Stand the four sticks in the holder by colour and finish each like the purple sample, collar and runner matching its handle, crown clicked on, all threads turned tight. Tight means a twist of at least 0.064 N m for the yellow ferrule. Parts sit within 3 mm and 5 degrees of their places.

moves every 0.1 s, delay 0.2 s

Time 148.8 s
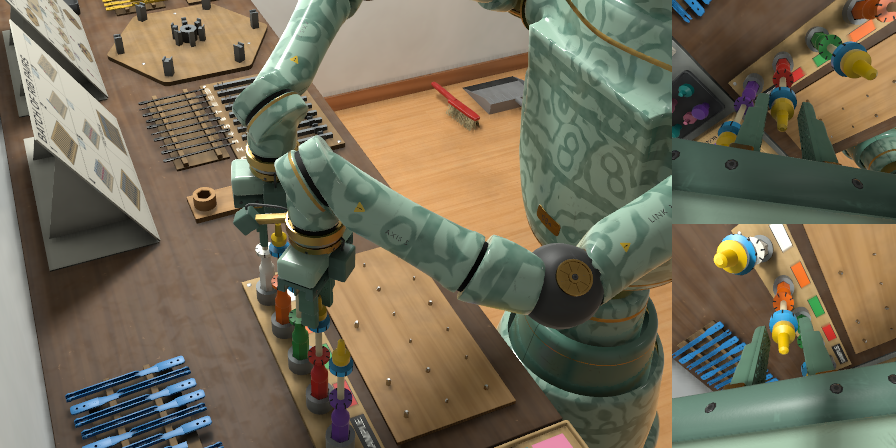C541 R481686453501600501595499530031e511613516 L494686417500600500522500597031e561650397

R500499500500446500500 L501500500501446500500
R500499500500446500500 L501499500500447500500
R500499500500447500500 L501499500500447500500
R500499501500447500500 L500499500500447500500
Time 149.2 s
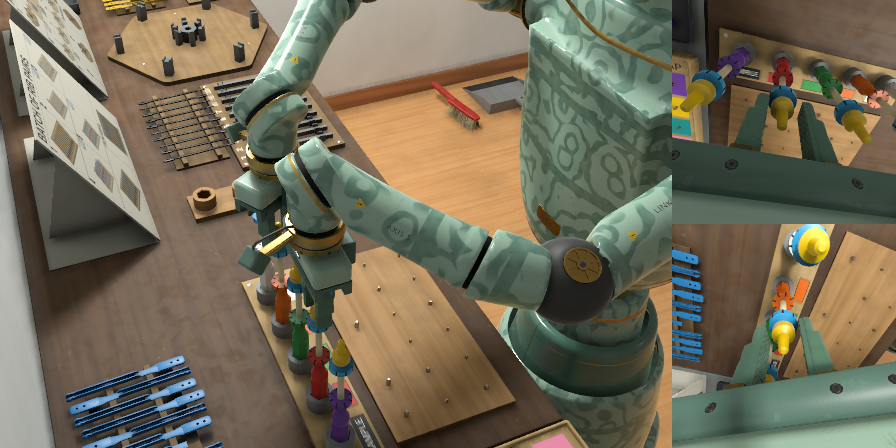C541 R481686453501600501542499591031e511614516 L495686418500600500444500583031e562645394

R501500500499446500500 L500500500500446500500
R501500500499446500500 L501500500500446500500
R500499501500446500500 L501499500500446500500
R501499501500447500500 L501499500500447500500
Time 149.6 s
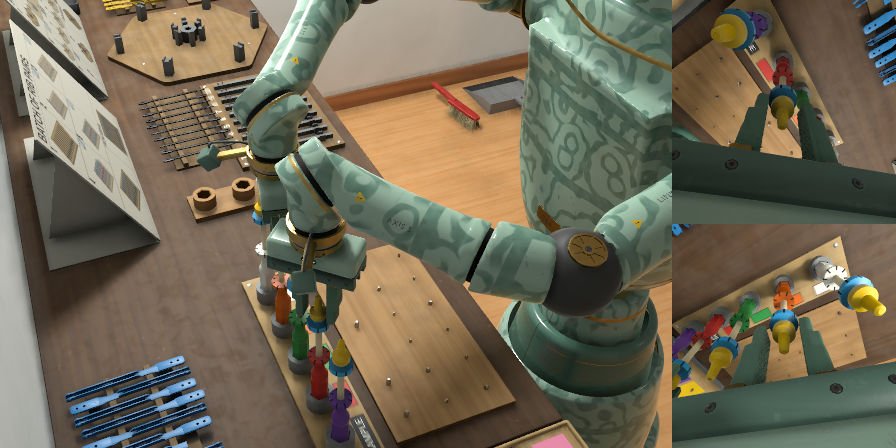C541 R481686453500600501462500592031e511614516 L495686418499600500401499514031e562640393

R501500500500447500500 L501499500500447500500
R500500500500447500500 L501499500501447500500
R501499500500446500500 L501499500501447500500
R501499500500446500500 L500499500500446500500
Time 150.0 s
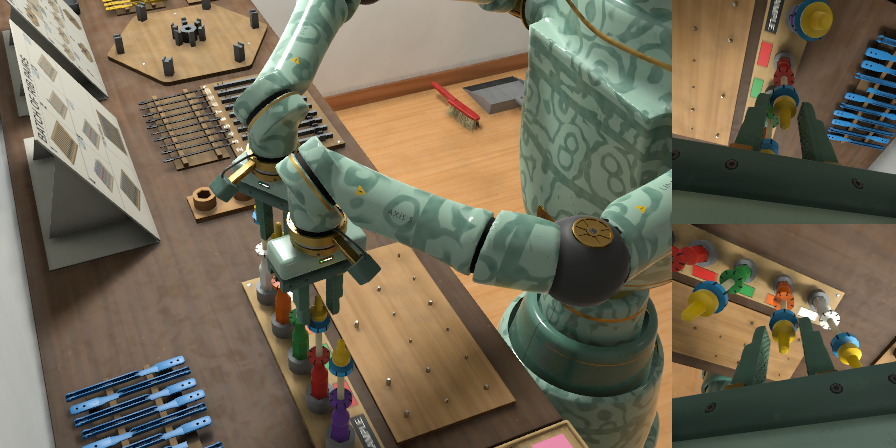C541 R481686453500600501406500535031e510615517 L495686418499600500422499437031e563635392

R500500500500451500500 L500500501500451500500
R500500501500470500500 L501500501500470500500
R501499500499490500500 L501499500
hold
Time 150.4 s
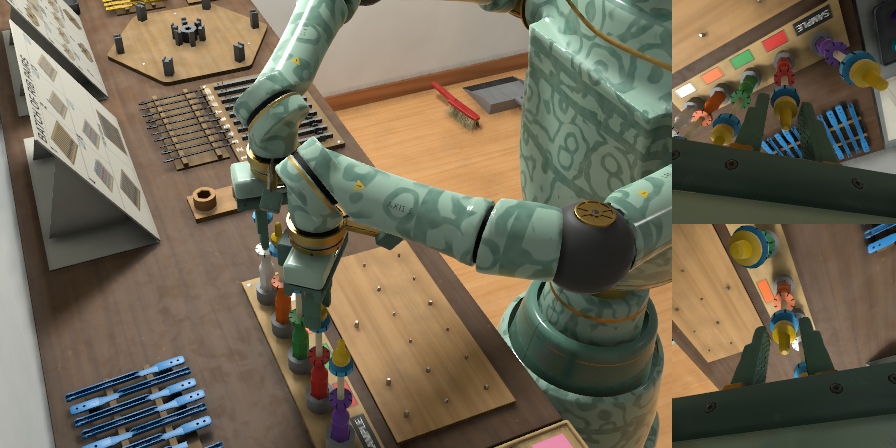C541 R481686453500600501405500468031e510615517 L495686418499600499479499402031e562631392

hold
R500499500500523500484 L501500500500523500484
R500500500500546500500 L501500500500545500500
R501500501500553500500e502495497 L500499501500553500500
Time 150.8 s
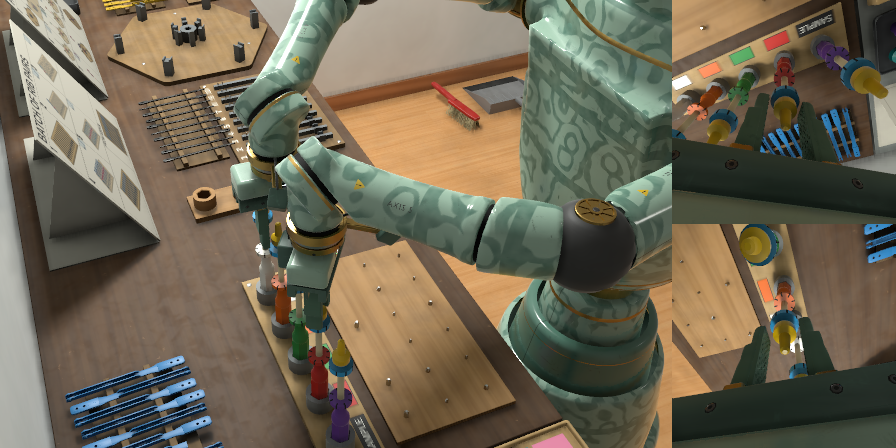C541 R481685453500600500402500480021e510615517 L495686418499600500467499406020e563632392

R501500501500552500500 L500499501500553500500
R501500500500553500494 L501499501500553500500
R500500500500553500500 L500500500500553500500
R500500501500553500500 L500500500500553500500
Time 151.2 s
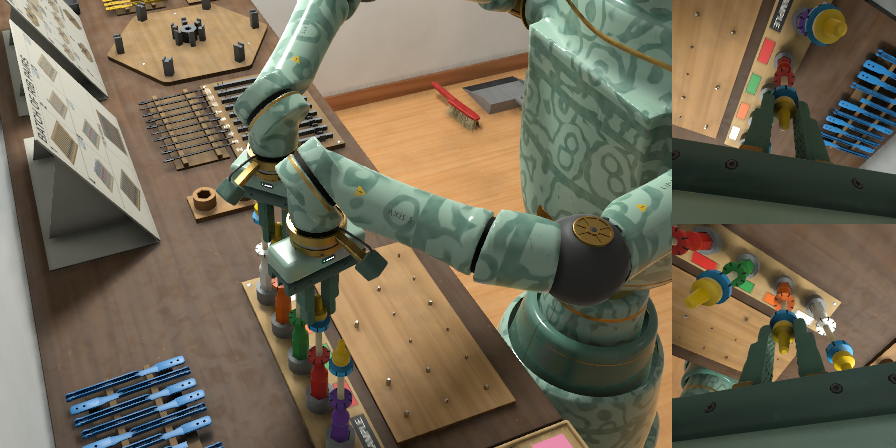C541 R481686453500600500419500558021e511614516 L495686418499600500408499460021e562637392

R501500501500553500500 L500499501500552501500
R501500500500553500500 L500499501500553501500
R501500500500553500500 L500499501500553501500
R500500501500553500500 L500499501500553501500
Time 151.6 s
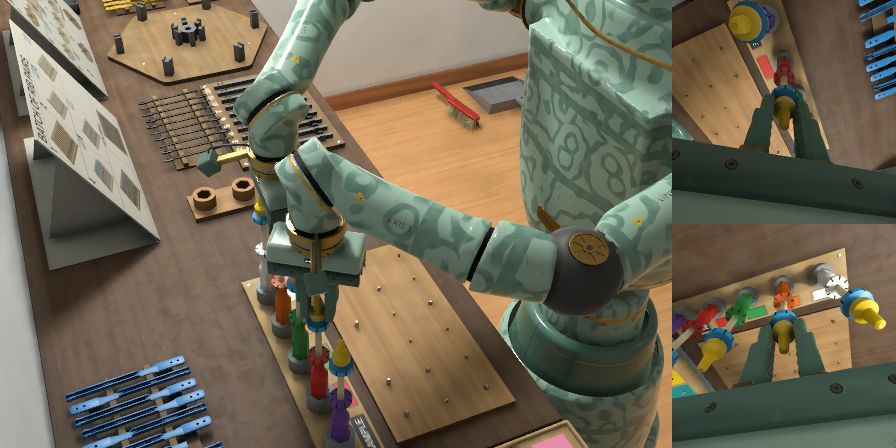C541 R481686453500600501487499599021e511613516 L495686417500600500408500540021e562642393

R500499501500553500500 L500499501500553501500
R501499500500553500500 L500499501500553501500
R501499500500553500500 L500499501500553501500
R501499501500553500500 L500499501500553501500
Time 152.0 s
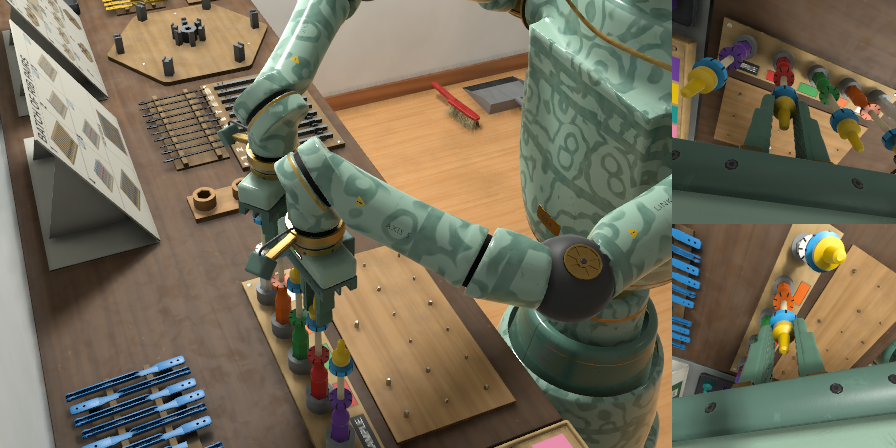C541 R481686453500600501564499577021e511613516 L495686418500600500466500594021e562646395

R501499501500553500500 L501499501500552500500
R500499500500552500500 L501500500500552500500e499514507
R500499500500553500500 L500500500500553500500
R501499500500554500500 L500500500500553500500
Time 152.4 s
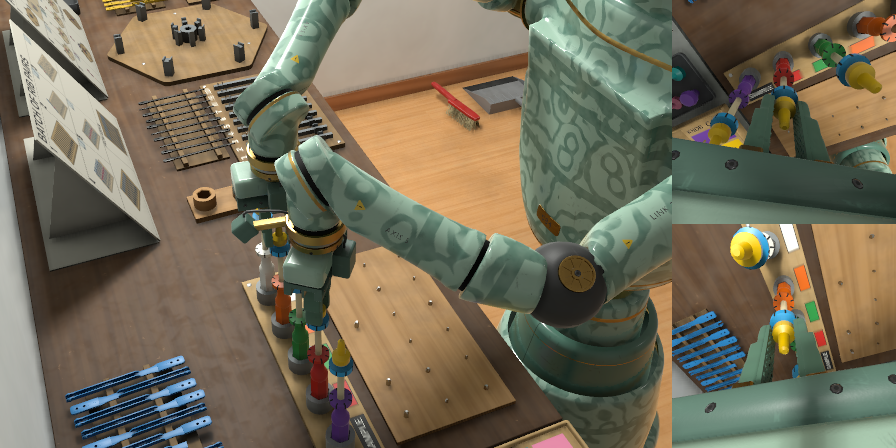C541 R481686453500600500600500507021e511612516 L495686418500600500545500589021e561651398

R501499501500549500500 L500499500500549501500
R501499501500530500500 L501499501500531501500
R500499500500510500500
hold
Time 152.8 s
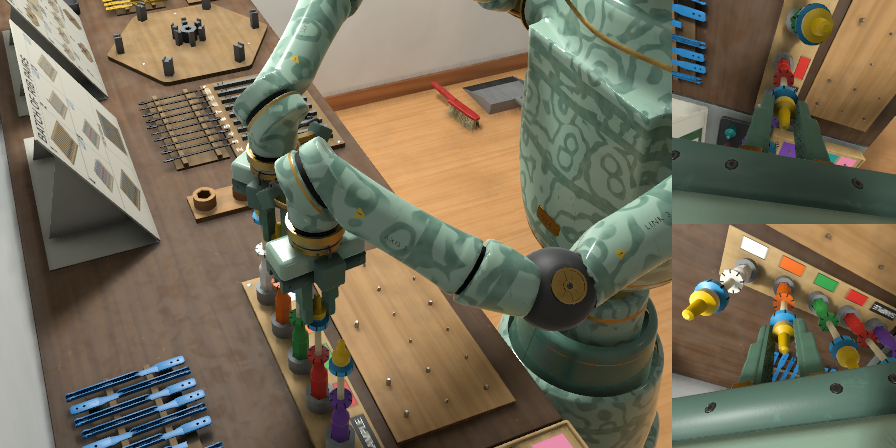C541 R481686453500600500582500443021e512612515 L495686418500600500591500541021e561655400

L500499500
R501499501500496500510 L500499500500496500510
R501499501500478500500 L500499500500478500500
R501499500500457500500 L501499500500458500500
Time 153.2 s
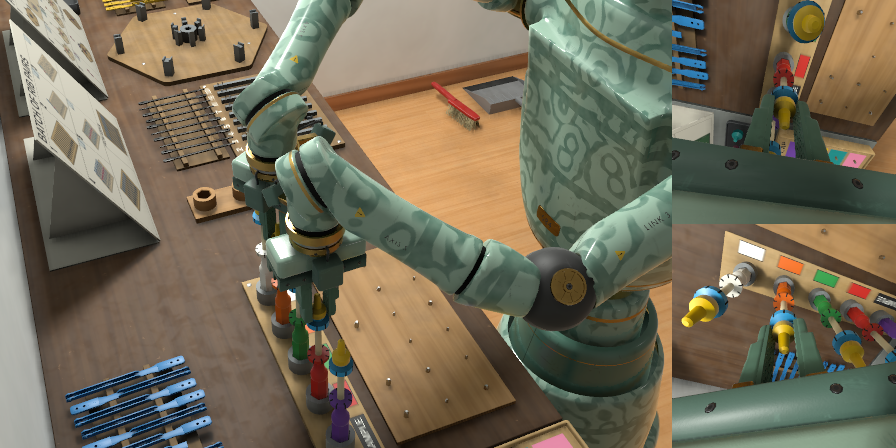C541 R481686453501600500583500444029e512612515 L495686418500600500590500543023e561655400

R501500500500449500500 L501499500500449501500
R500500500500448501500 L501500501500447501500
R500500500500448500500 L501500500500448500500e501492496
R501500500500446500500 L500499501501447500500
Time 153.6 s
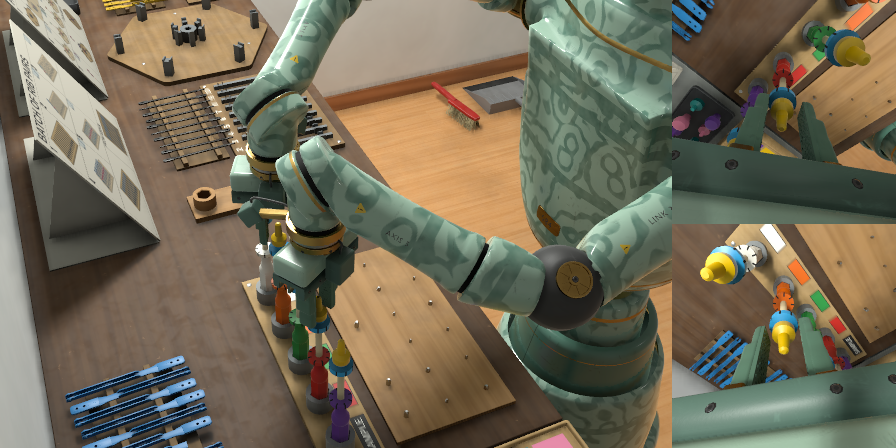C541 R481686453500600501599500512031e511613516 L495686418499600500540501592031e561651397

R501500501500447500500 L500499500501447500500
R501499501500448500500 L501500500500448500500
R500499500500448500500 L501500500500448500500
R500499500500447500500 L501499500500447500500
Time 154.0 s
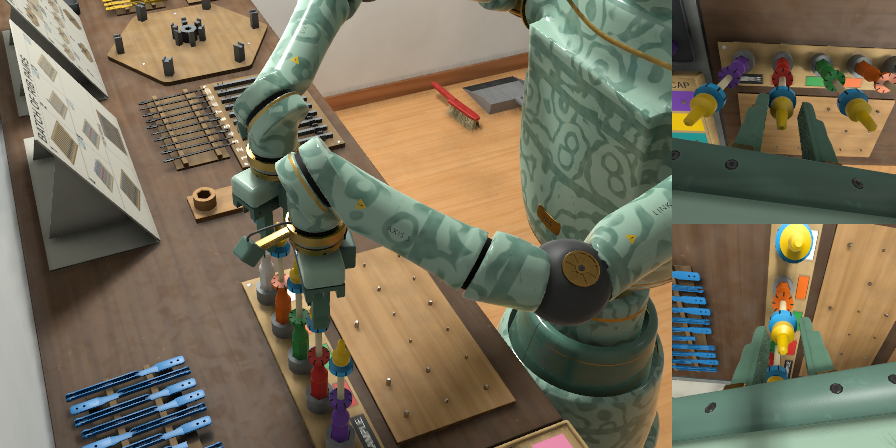C541 R481686453501600501558499581031e511613516 L495686418500600500460500592031e562646395

R501499500500448500500 L501499500500448500500
R500499500500448500500 L501499500501448500500
R500500501500447500500 L500499500501447500500
R501500501500448500500 L500499501500448500500
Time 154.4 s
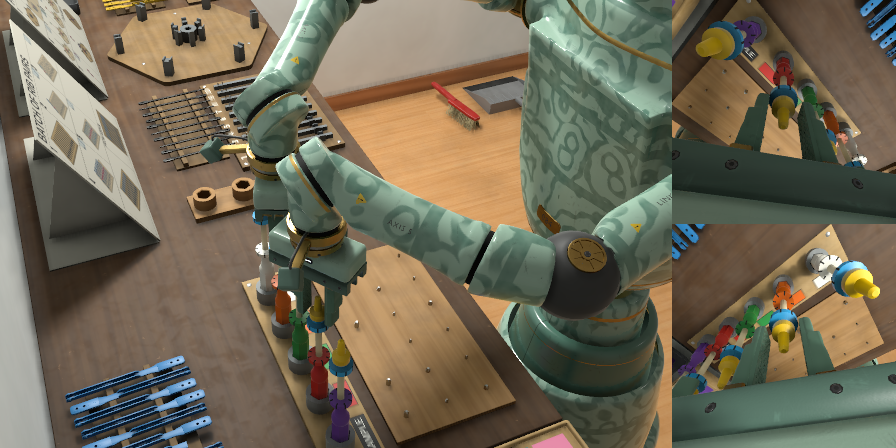C541 R481685453500600501481499598031e511614516 L495686418499600500406499533031e562641393

R501499500500448500500 L501499501500448500500
R501499500500447500500 L501499500500447500500
R500500500499447500500 L501499499500447500500
R500500500499448500500 L501499500501448500500
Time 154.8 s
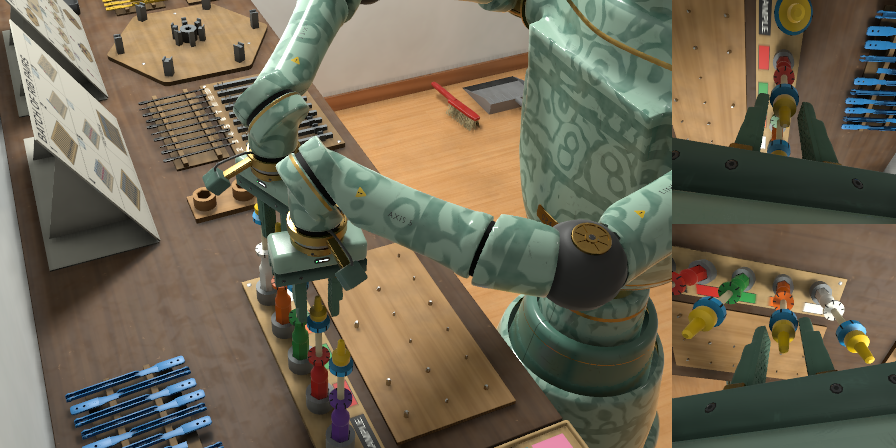C541 R481685453500600501415499553031e511615516 L495686418499600500411499454031e562637392

R501499500500448500500 L501500500501448500500
R501499500500451500500 L501499500500452500500
R501499500500470500500 L500499500500471500500
L500499501500491500500
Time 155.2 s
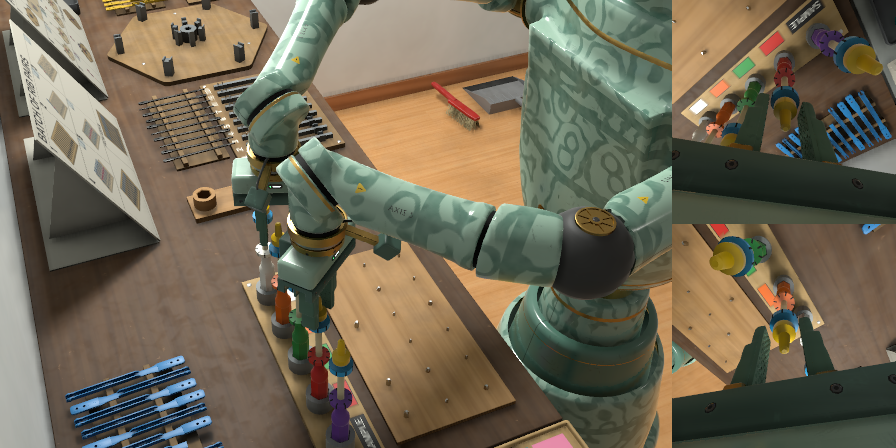C541 R481686453500600500403500477031e510615517 L495686417499600499470499405031e563632392

R500499500500499500500
L501499500500500500500
hold
R501500501500504500484 L501500500500504500484
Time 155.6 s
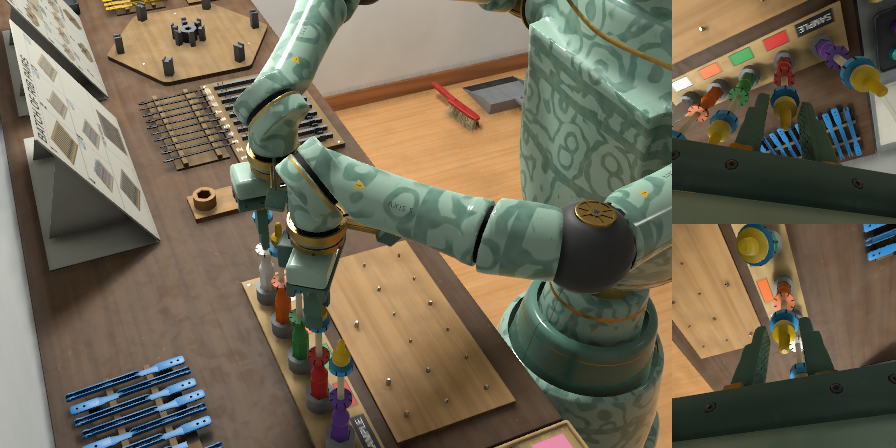C541 R481685453500600500405500469031e510615517 L495686418499600499478499402031e563631392

R501500501500523500500 L500500501500523500500
R500499500500543500500 L500499501500543500500
R500499500500551500500e502496496 L501499501500551500500
R501499500500552500500 L501499501500552500500
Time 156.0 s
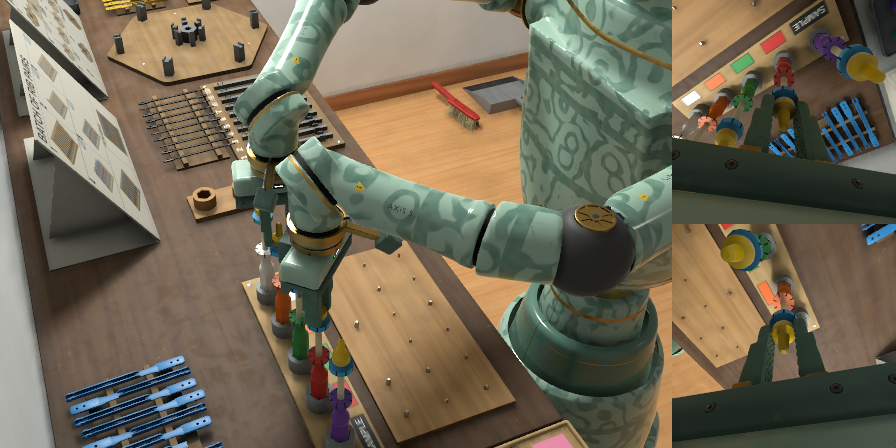C541 R481686453500600500400500503021e510615517 L495686418499600500447499415021e563633392

R501499501500552501500 L500499500500552500500
R500499501500553501500 L500499501500553500500
R500499501500553500500 L501499501500553500500
R500499500500552500500 L501500501500552500500
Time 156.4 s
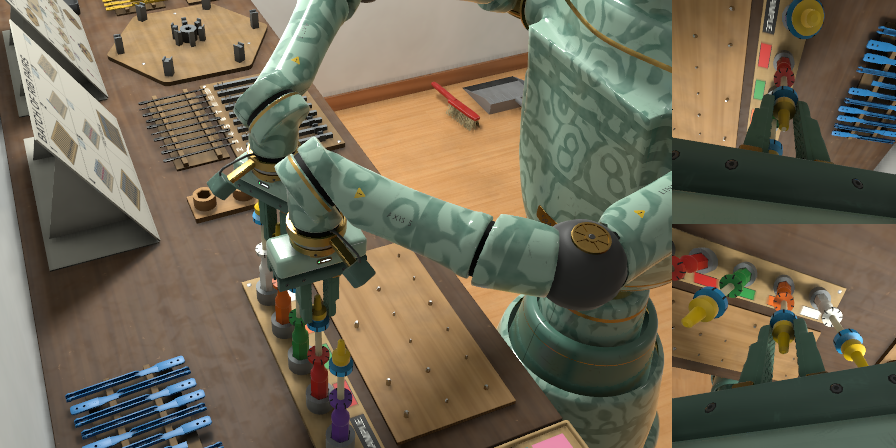C541 R481686453500600500434500575021e511614517 L495686418500600500402500481021e562639392

R501499500501552500500 L500500500500552501500
R501499501501553500500 L500499501500553501500
R501499501500552500500 L500499501500552500500
R501499501500552500500 L500499501500552501500
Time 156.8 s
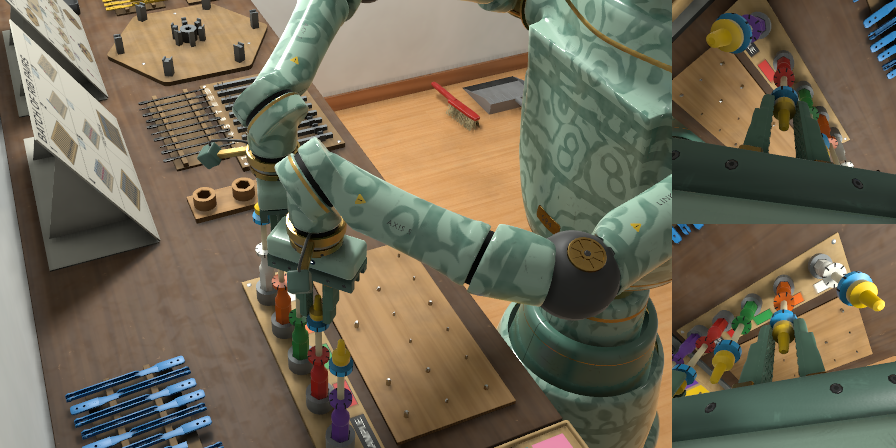C541 R481686453500600501509499600021e511614516 L495686417500600500419500559021e562644394

R501499501500553500500 L500499501500552501500
R501499500501553500500 L501499501500552501500
R500499501501552500500 L501499501500552501500
R501499501500553500500 L500499500500553500500
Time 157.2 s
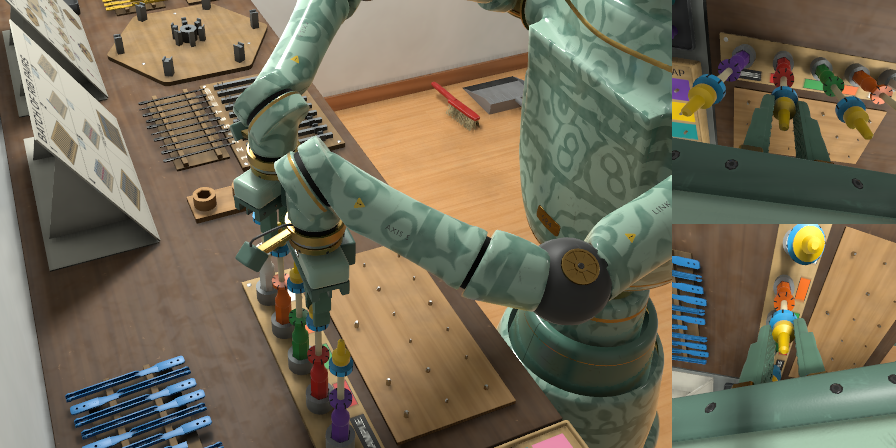C541 R481686453500600500579500562021e511613516 L495686418500600500486500599021e561648396

R501499501500552500500 L500499500500553500500
R501499500500552500500 L500499501500552500500
R501499500500553500500 L501499501500553500500
R501499500500548500500 L501499500500548501500
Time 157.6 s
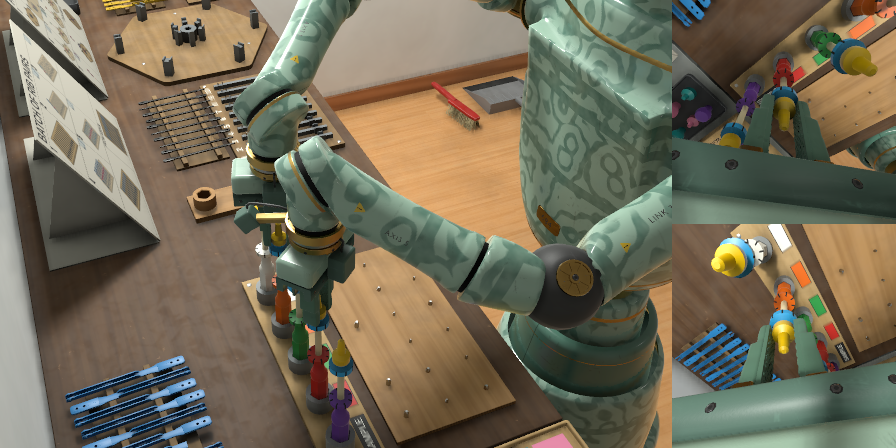C541 R481686453500600500599500485021e511612516 L495686418500600500563500577021e561652398

R500499500500530500500 L500500500500530501500
R500499501500510500500 L500500500500510500500
hold
hold
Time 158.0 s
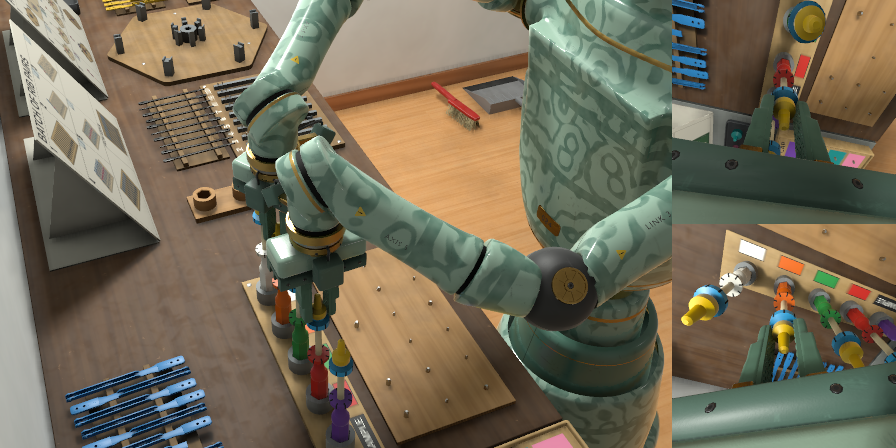C541 R481686453500600501582500442021e512612515 L495686417500600500592500540021e561655400

R501499500500500500500
R501499500500497500510 L501499501500496501510
R501499500500478500500 L500499501500477500500e501499499
R501499500500457500500 L500499500500458500500
